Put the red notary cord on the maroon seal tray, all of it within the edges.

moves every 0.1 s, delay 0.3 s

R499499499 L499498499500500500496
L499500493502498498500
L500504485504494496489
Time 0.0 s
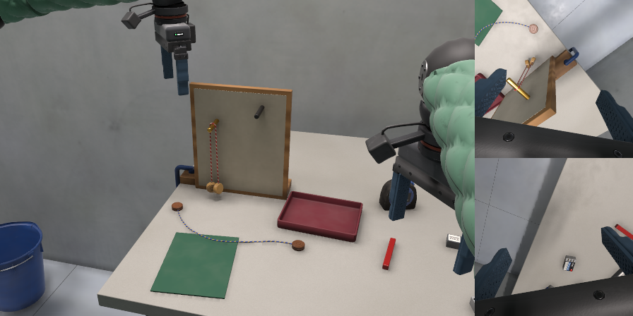C527 R564591370500600500463500593110e530554249 L470574482500600500463500593110e352539523

R499498498 L500508476506491494500
L501510471508489492493
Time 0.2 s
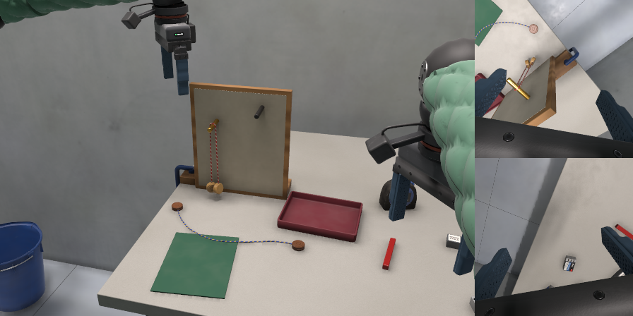C527 R564591370500600500463500593110e530554249 L470574482500600500463500593110e352539523

L501510470510487491500e513488496
L502510473510487491494e515485495
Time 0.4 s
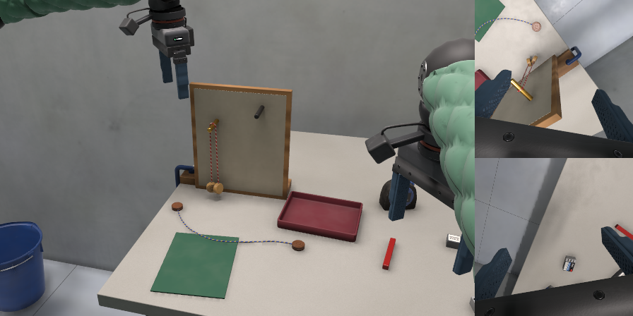C527 R564591370500600500463500593110e530554249 L470575479503600503459498591099e352539523

L502510477509487491500
L502509480509487490493
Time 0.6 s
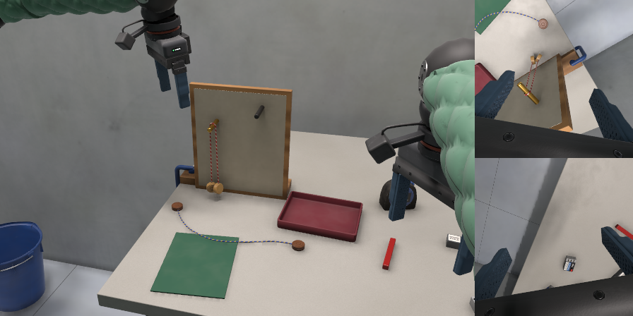C527 R564591370500600500463500593110e530554249 L470579472509599511449495586092e353538523

L503508484509487490500
L503508487509487491493
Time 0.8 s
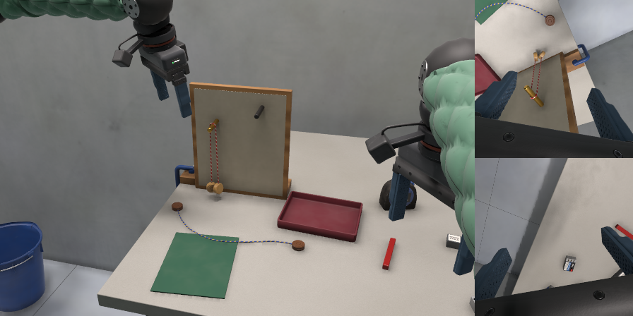C527 R564591370500600500463500593110e530554249 L471581466514597520440492580086e355535522

L505509488510486491500
L506510488509487491493e530482490
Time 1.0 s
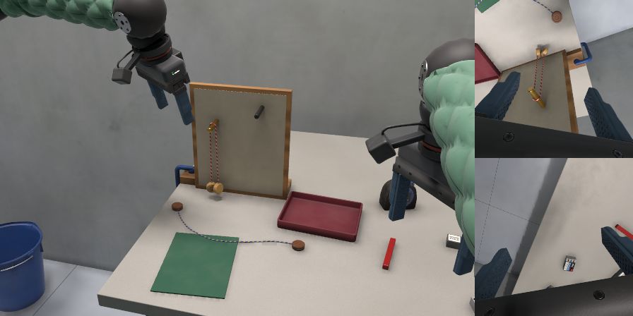C527 R564591370500600500463500593110e530554249 L471583463517595526434491575079e358532521

L507513488509487491500
L508516488510487491494
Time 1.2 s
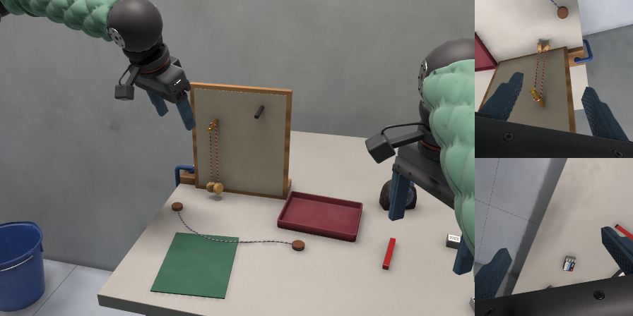C527 R564591370500600500463500593110e530554249 L473586460521590537425491565072e362529519

L510519487510487491500
L512521486509487491496
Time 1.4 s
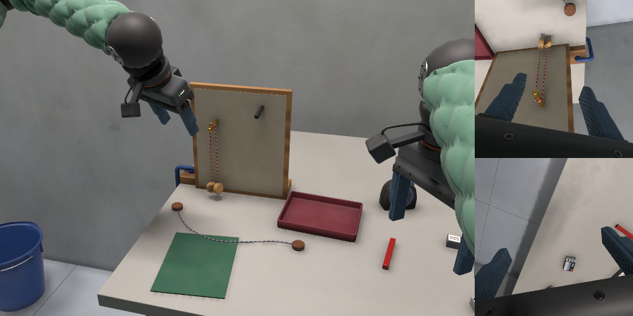C527 R564591370500600500463500593110e530554249 L474588458523586545418492556065e367526518

L510520487508488492500e550491481
L508516490507491493500e543494482
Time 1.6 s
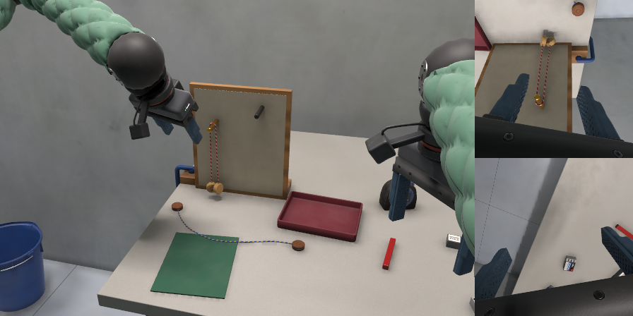C527 R564591370500600500463500593110e530554249 L476592456524581554412494547059e375522515

L505510493505494495500
hold
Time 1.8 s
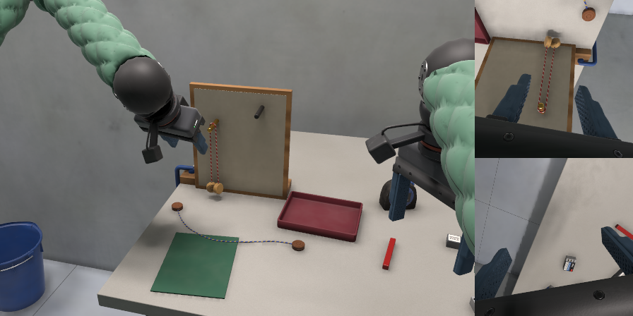C527 R564591370500600500463500593110e530554249 L479598453523576561408497538055e385519512

hold
hold
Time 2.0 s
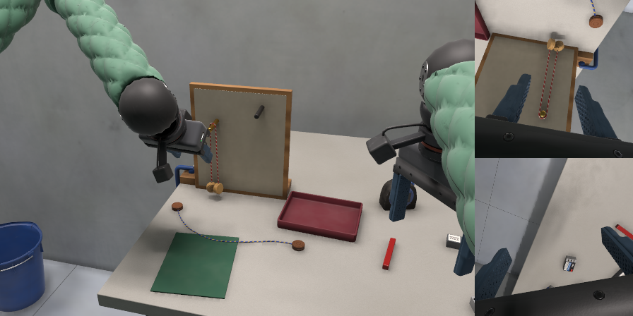C527 R564591370500600500463500593110e530554249 L481601451522571567405499532055e394517508

hold
hold
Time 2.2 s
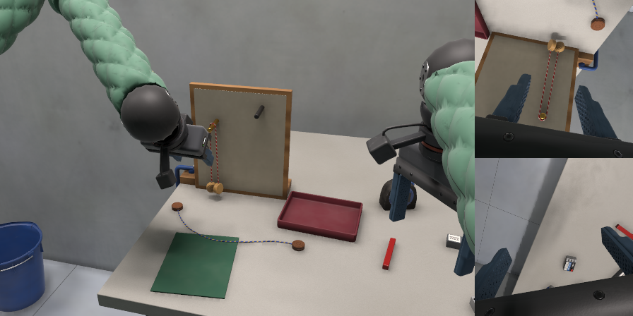C527 R564591369500600500463500593110e530554249 L481602451522570568405500531055e397517507

L499497499
hold
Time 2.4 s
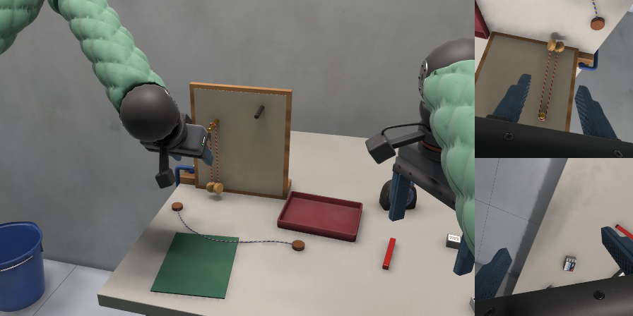C527 R564591370500600500463500593110e530554249 L481601451522570567405500531055e397517507

L499498499
hold
hold
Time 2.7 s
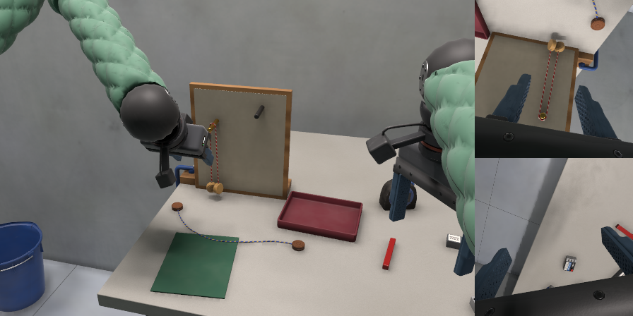C527 R564591370500600500463500593110e530554249 L481601451522570567405500531055e397517507

L502501507501499500497
L505504516502498500500
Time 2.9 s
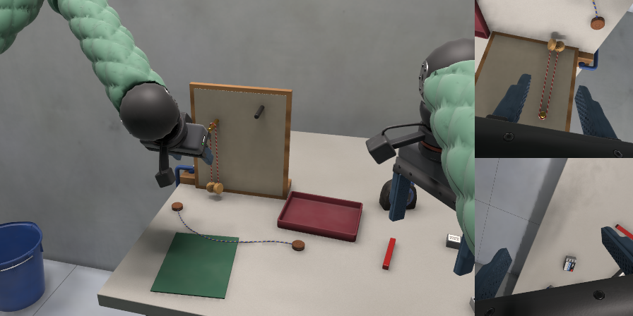C527 R564591370500600500463500593110e530554249 L481601451522570567405500531055e397517507

L509508525503498499500
L511510531504497498489e499510507
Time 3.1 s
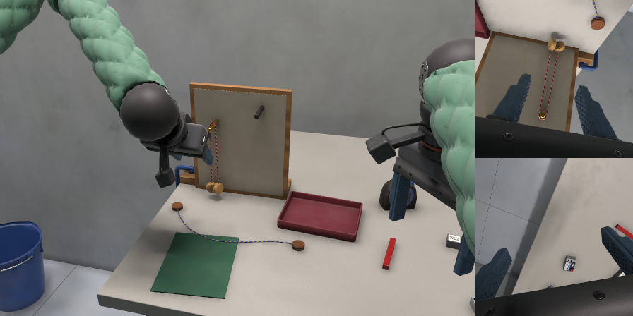C527 R564591370500600500463500593110e530554249 L481601451522570568405500531055e397517507

L511510534504497498500e499511506
L510508532504497499500e500511506
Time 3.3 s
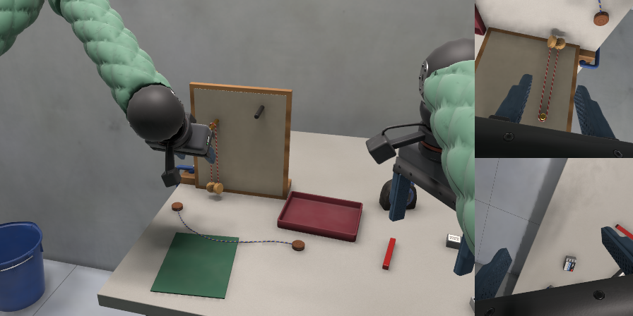C527 R564591370500600500463500593110e530554249 L483603455521569569404499530052e396518508

L507505526e499509505
L505502519501499499500
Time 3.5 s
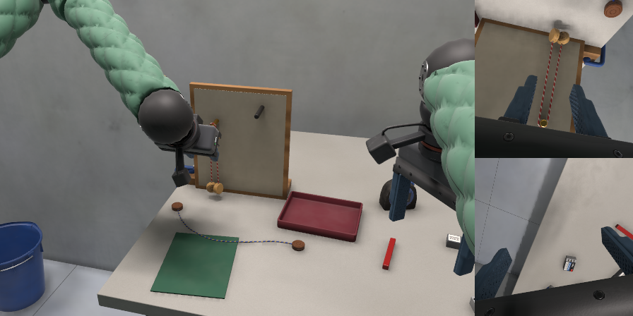C527 R564591370500600500463500593110e530554249 L486605463520567572404500527041e395521509

L504499515
L503499513
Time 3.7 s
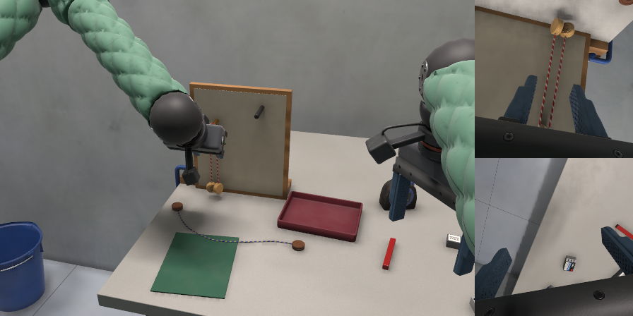C527 R564591370500600500463500593110e530554249 L488607470519565574403499525041e394523511

L502499507
hold
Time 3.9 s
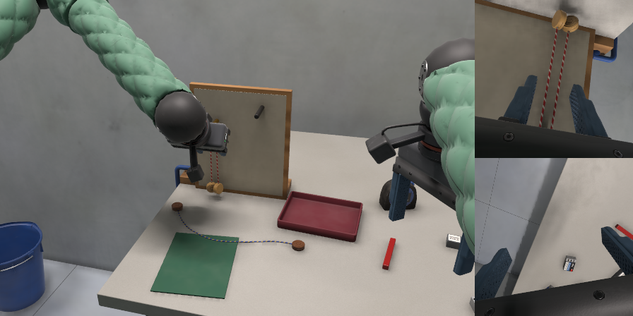C527 R564591370500600500463500593110e530554249 L489608474519565574403500525041e392524512

hold
L499498499500500500460
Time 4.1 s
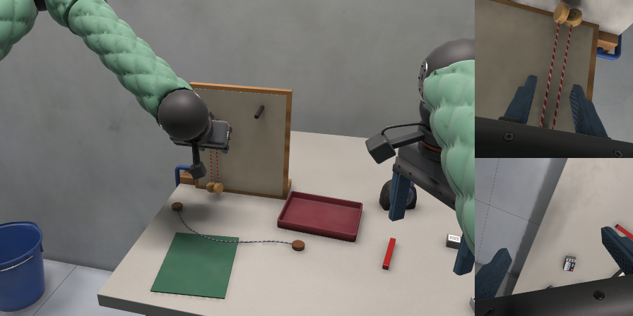C527 R564591370500600500463500593110e530554249 L489608477519565574403500525041e391525513

hold
hold
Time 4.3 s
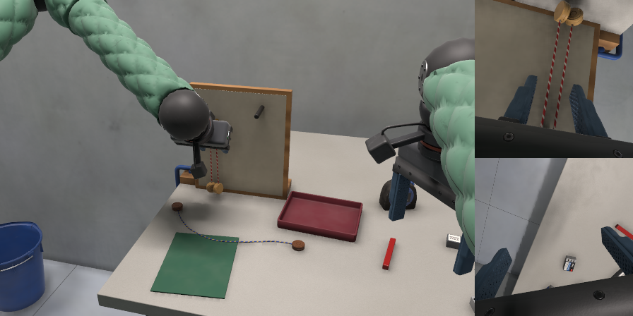C527 R564591370500600500463500593110e530554249 L490608477519565574403500525041e390525513

hold
hold
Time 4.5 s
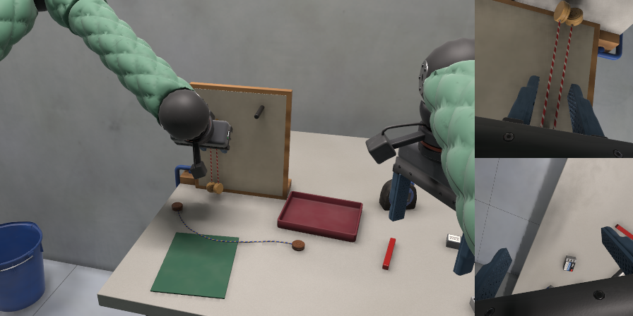C527 R564591370500600500463500593110e530554249 L490608477519565574403500525036e390525513

hold
hold
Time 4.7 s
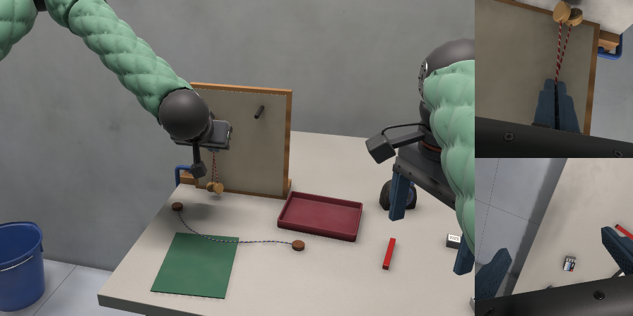C527 R564591370500600500463500593110e530554249 L489608477519565574403500525002e390525513

hold
hold
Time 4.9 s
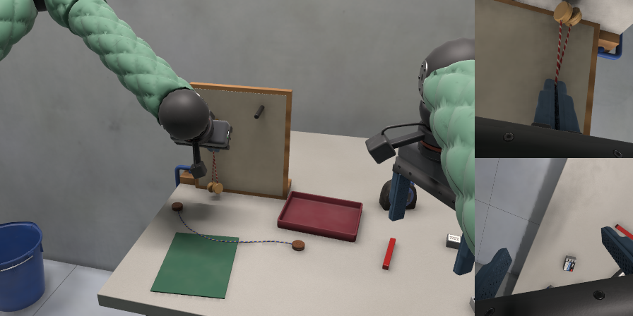C527 R564591370500600500463500593110e530554249 L489608477519565574403500525002e390525513

hold
hold
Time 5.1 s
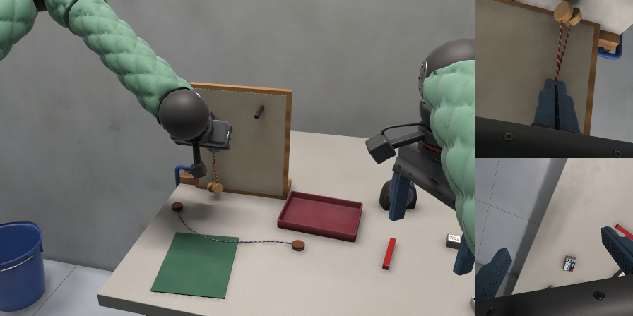C527 R564591370500600500463500593110e530554249 L490608477519565574403500525002e390525513

hold
hold
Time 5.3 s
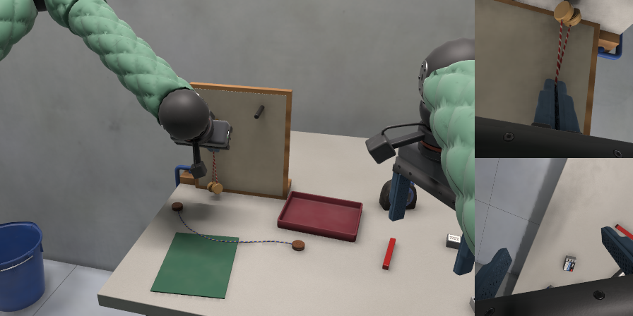C527 R564591370500600500463500593110e530554249 L489608477519565574403500525002e390525513

hold
L498496494501500500500
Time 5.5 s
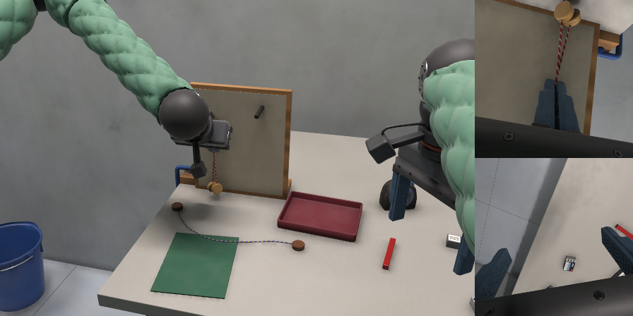C527 R564591370500600500463500593110e530554249 L489608477519565574403500525002e390525513

L497493489
L496493484
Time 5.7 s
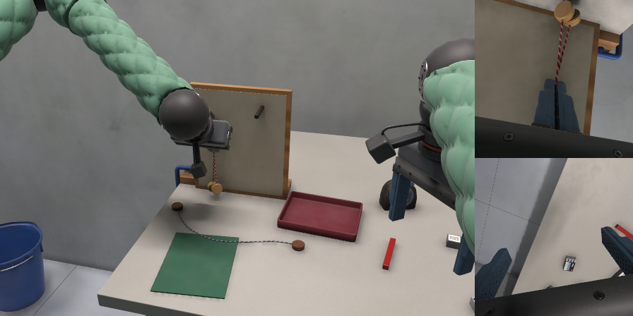C527 R564591370500600500463500593110e530554249 L489608477519565574403500525002e390525513

L494495481e514494492
L494494479e514493492
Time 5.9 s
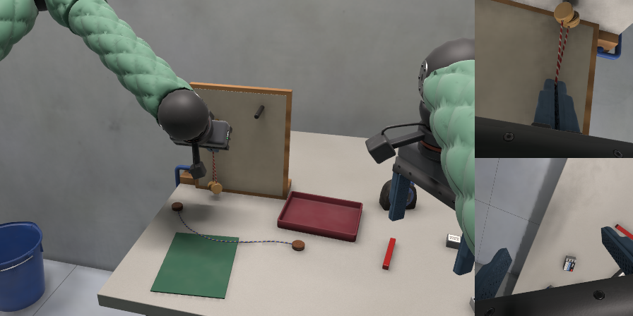C527 R564591370500600500463500593110e530554249 L489607475519564574403500525002e391525513

L494492479498500501500e513495493
L494491478497500501500e511495494
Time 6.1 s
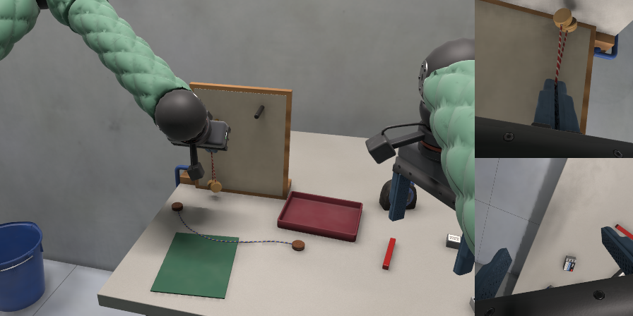C527 R564591370500600500463500593110e530554249 L488606472519564574403500525002e392524512

L493490479496500501500e508495495
L494490483496500501500
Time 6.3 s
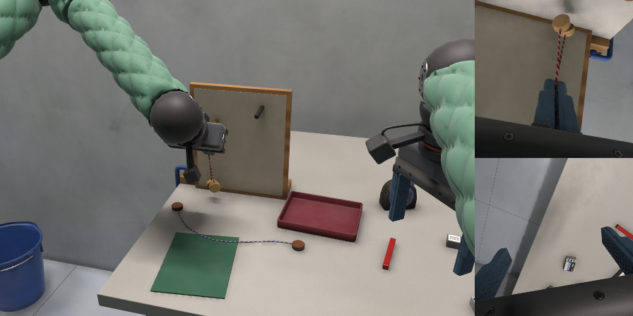C527 R564591370500600500463500593110e530554249 L487606469519564574403500525002e394522510

L496492488
L498495493499500500500
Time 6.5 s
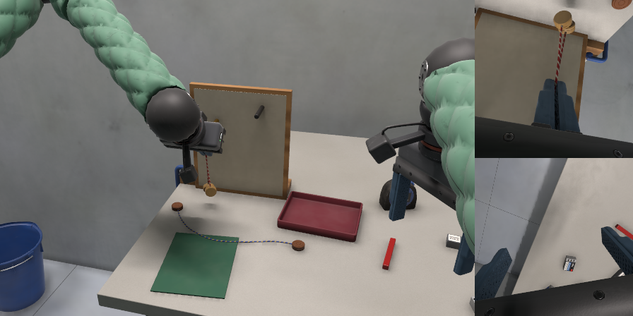C527 R564591370500600500463500593110e530554249 L486604463518567572403500525002e395520509

hold
hold
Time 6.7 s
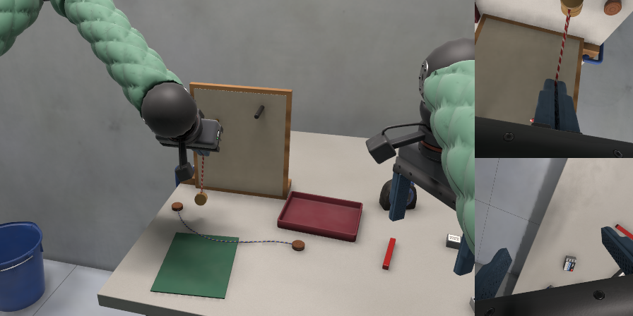C527 R564591370500600500463500593110e530554249 L485602460518569570403500525002e396519508

hold
hold
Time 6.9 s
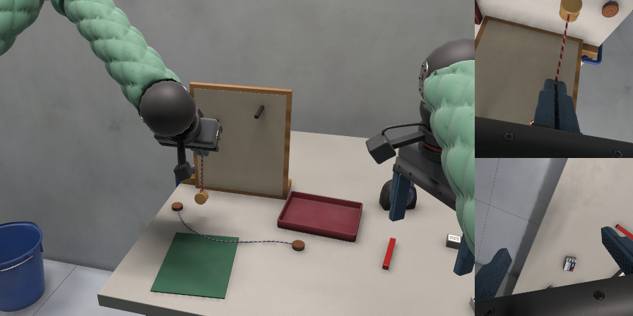C527 R564591370500600500463500593110e530554249 L485601459518569570403500525002e396519508

hold
hold
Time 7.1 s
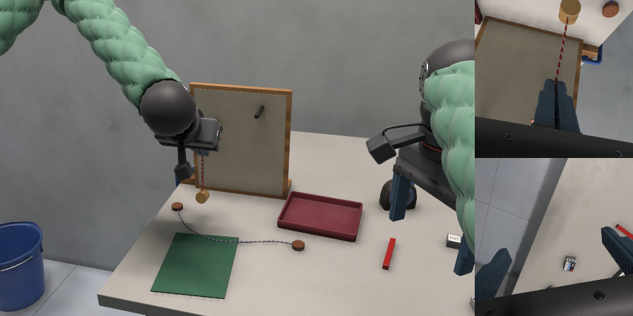C527 R564591370500600500463500593110e530554249 L485601459518569570403500525002e396519508

hold
hold
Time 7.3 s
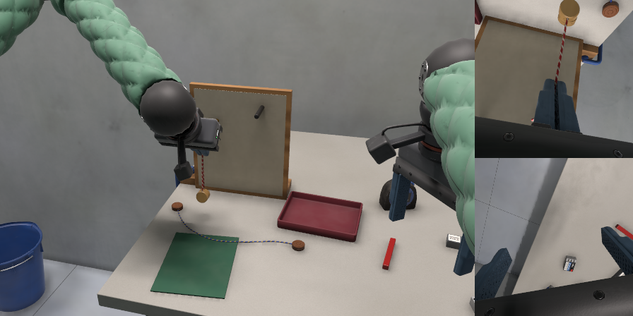C527 R564591370500600500463500593110e530554249 L485601459518569570403500525002e396519508

hold
hold
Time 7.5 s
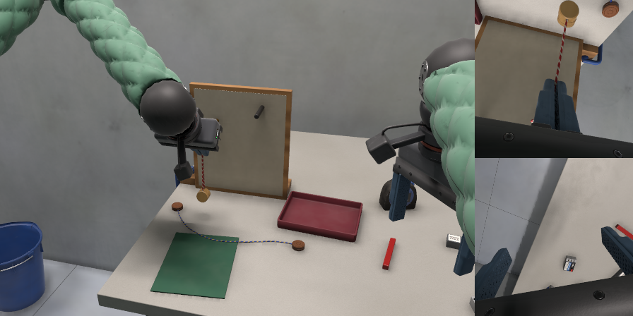C527 R564591370500600500463500593110e530554249 L485601459518569570403500525002e396519508

hold
hold
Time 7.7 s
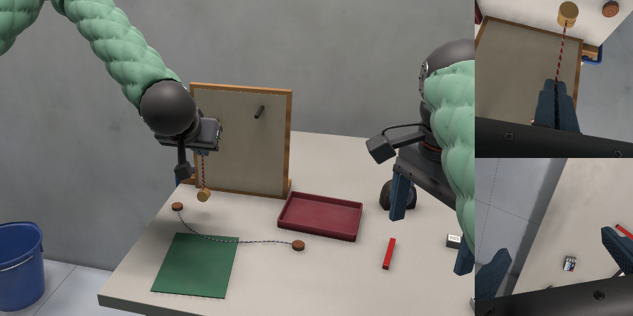C527 R564591370500600500463500593110e530554249 L485601459518569570403500525002e396519508

L505499499499500500500
L512499498
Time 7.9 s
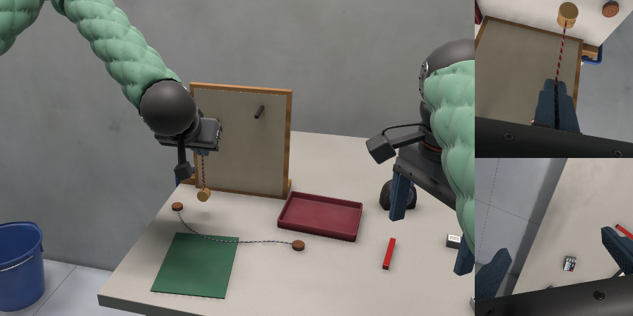C527 R564591370500600500463500593110e530554249 L485601459518569570403500525002e396519508

L520499497498500501500
R500499499 L528500496497500501500e524501491
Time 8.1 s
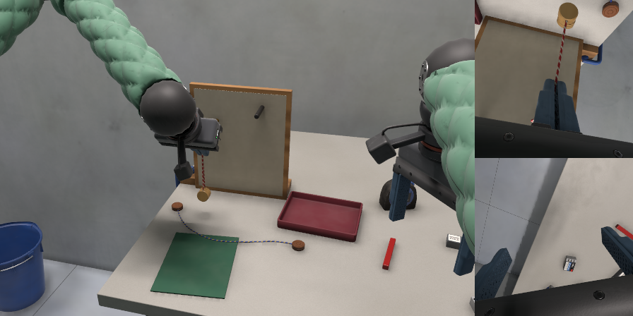C527 R564591370500600500463500593110e530554249 L485601459518569570403500525002e396519508

L536500496497500500500e529501487
L543499495497500500500e533503486
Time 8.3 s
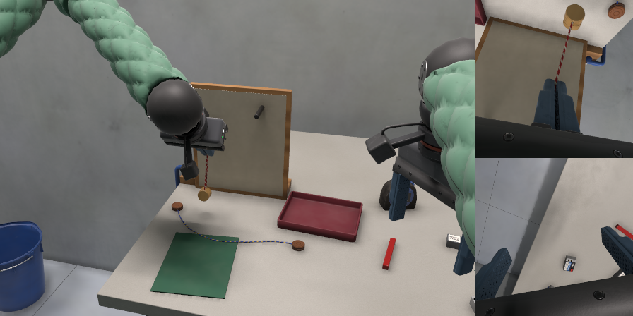C527 R564591370500600500463500593110e530554249 L489601458518570569403500525002e398519507

L547499494496500501500e535507486
L549499494495501501500e536508485
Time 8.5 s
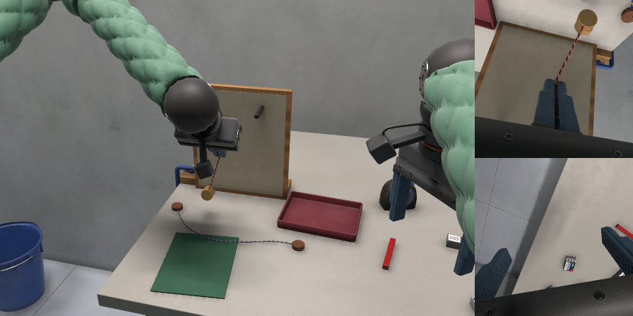C527 R564591370500600500463500593110e530554249 L496602458517572568403499524002e402519506

L547500495495501500500e535508484
L545499495496500500500
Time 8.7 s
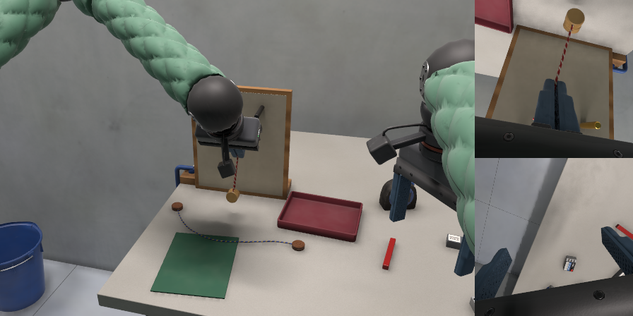C527 R564591370500600500463500593110e530554249 L503602457516573566403500524002e408518503

R498498500 L538500496497500500500
L530499497498501500500
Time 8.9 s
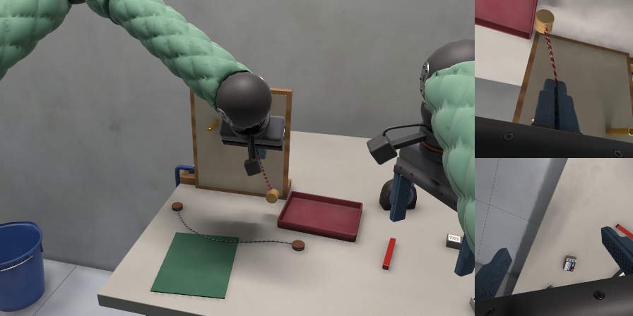C527 R564591369500600500463500593110e530554249 L516602456515576563403499524002e414519500

L521499498498501500500
L514499498e515505492
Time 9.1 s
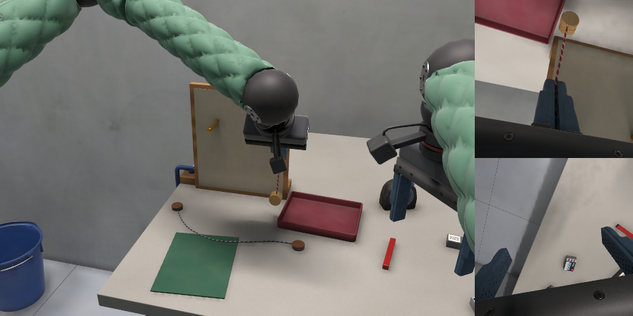C527 R564591369500600500463500593110e530554249 L526602455515578561403499524002e421520497

L506498499499500500500
L501498499
